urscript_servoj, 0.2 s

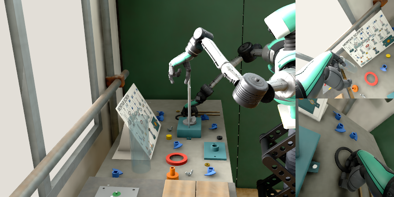R joints 93 58 -123 93 36 -39 87, 549 -336 -4, 0 0 -100, 96 -27 0, 10, tips 17 29 106, 18 65 107, 6 43 74, -10 40 66, -22 39 60. L joints 98 55 -61 110 -110 94 -131, 520 203 395, 0 0 -100, -100 0 0, 27, tips 15 -18 124, 15 -76 125, 6 -43 74, -10 -40 66, -21 -39 60. Torso joints 242. Base. Camera 284 1599 795, 25 -91 -32, -97 -25 -5
servoj([1.6185, 1.0173, -2.1505, 1.6213, 0.6340, -0.6885, 1.5230]) # right
rq_move(228) # right
set_thumb([0.017, 0.029, 0.106]) # right
set_index([0.018, 0.065, 0.107]) # right
set_middle([0.006, 0.043, 0.074]) # right
set_ring([-0.010, 0.040, 0.066]) # right
set_little([-0.022, 0.039, 0.060]) # right
servoj([1.7066, 0.9630, -1.0722, 1.9166, -1.9158, 1.6426, -2.2889]) # left
rq_move(183) # left
set_thumb([0.015, -0.018, 0.124]) # left
set_index([0.015, -0.076, 0.125]) # left
set_middle([0.006, -0.043, 0.074]) # left
set_ring([-0.010, -0.040, 0.066]) # left
set_little([-0.021, -0.039, 0.060]) # left
set_torso([0.242])
set_base([0.000, 0.000, 0.0000])

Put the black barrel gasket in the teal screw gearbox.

servoj([1.6182, 1.0159, -2.1523, 1.6181, 0.6406, -0.6872, 1.5181]) # right
rq_move(240) # right
set_thumb([0.017, 0.032, 0.106]) # right
set_index([0.018, 0.061, 0.108]) # right
set_little([-0.021, 0.039, 0.060]) # right
servoj([1.7072, 0.9621, -1.0722, 1.9160, -1.9157, 1.6432, -2.2888]) # left
rq_move(182) # left
set_thumb([0.014, -0.017, 0.125]) # left
set_middle([0.007, -0.043, 0.075]) # left
